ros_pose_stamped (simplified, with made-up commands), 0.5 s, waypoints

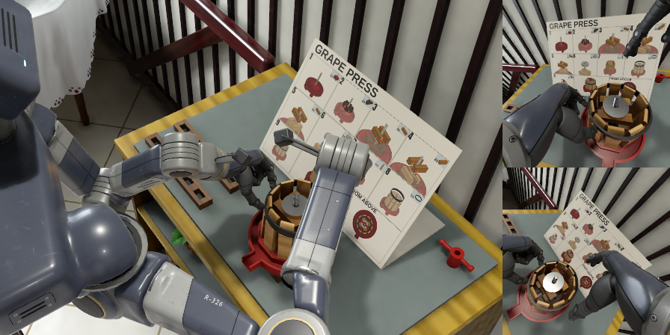R 516 -190 249, -8 13 -99, 86 50 0, 96, tips 15 -12 123, 24 106 124, 6 106 126, -10 41 66, -21 39 60. L 454 -83 160, 25 -43 -87, -86 -50 0, 27, tips 15 -18 124, 15 -76 125, 6 -44 72, -10 -40 65, -21 -40 58. Base. Camera -27 -725 1143, 38 55 -75, 82 -57 0
right_pose: {position: {x: 0.5160, y: -0.1903, z: 0.2493}, orientation: {x: -0.497, y: -0.865, z: -0.036, w: 0.064}}
right_gripper: {position: 0.0960}
right_thumb: {thumb_x: 0.0148, thumb_y: -0.0118, thumb_z: 0.1230}
right_index: {index_x: 0.0240, index_y: 0.1056, index_z: 0.1242}
right_middle: {middle_x: 0.0063, middle_y: 0.1061, middle_z: 0.1256}
right_ring: {ring_x: -0.0099, ring_y: 0.0407, ring_z: 0.0656}
right_little: {little_x: -0.0213, little_y: 0.0385, little_z: 0.0598}
left_pose: {position: {x: 0.4544, y: -0.0834, z: 0.1599}, orientation: {x: 0.838, y: -0.483, z: 0.221, w: 0.127}}
left_gripper: {position: 0.0267}
left_thumb: {thumb_x: 0.0145, thumb_y: -0.0182, thumb_z: 0.1240}
left_index: {index_x: 0.0153, index_y: -0.0762, index_z: 0.1254}
left_middle: {middle_x: 0.0061, middle_y: -0.0436, middle_z: 0.0724}
left_ring: {ring_x: -0.0095, ring_y: -0.0403, ring_z: 0.0648}
left_little: {little_x: -0.0209, little_y: -0.0397, little_z: 0.0580}
base: {forward: 0.0000, left: 0.0000, turn_left: 0.000}

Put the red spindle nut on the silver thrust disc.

right_pose: {position: {x: 0.5457, y: -0.2413, z: 0.2312}, orientation: {x: -0.551, y: -0.832, z: -0.035, w: 0.051}}
right_gripper: {position: 0.0628}
right_thumb: {thumb_x: 0.0149, thumb_y: 0.0102, thumb_z: 0.1243}
right_index: {index_x: 0.0239, index_y: 0.0832, index_z: 0.1255}
right_middle: {middle_x: 0.0063, middle_y: 0.0866, middle_z: 0.1248}
right_ring: {ring_x: -0.0100, ring_y: 0.0407, ring_z: 0.0647}
right_little: {little_x: -0.0211, little_y: 0.0384, little_z: 0.0598}
left_pose: {position: {x: 0.4474, y: -0.0715, z: 0.1617}, orientation: {x: 0.838, y: -0.482, z: 0.221, w: 0.127}}
left_gripper: {position: 0.0332}
left_thumb: {thumb_x: 0.0148, thumb_y: -0.0140, thumb_z: 0.1240}
left_index: {index_x: 0.0153, index_y: -0.0804, index_z: 0.1254}
left_middle: {middle_x: 0.0061, middle_y: -0.0436, middle_z: 0.0744}
left_ring: {ring_x: -0.0096, ring_y: -0.0404, ring_z: 0.0650}
left_little: {little_x: -0.0210, little_y: -0.0386, little_z: 0.0593}
base: {forward: -0.0002, left: 0.0001, turn_left: 0.000}
